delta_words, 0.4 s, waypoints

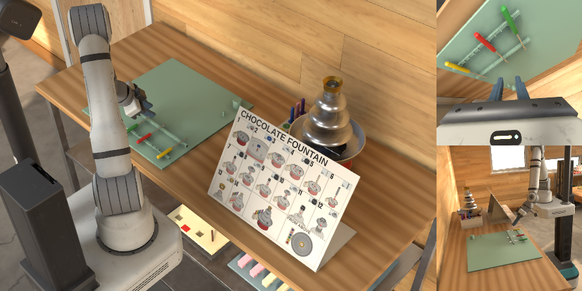R -265 1264 1525, 48 78 40, -30 -28 91, 26. Base. Camera 1384, -2 68 73, 100 3 0

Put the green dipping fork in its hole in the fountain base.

R left 80 down 51 away 5 tipnear 14 ccw 26 tipright 8 B500500500
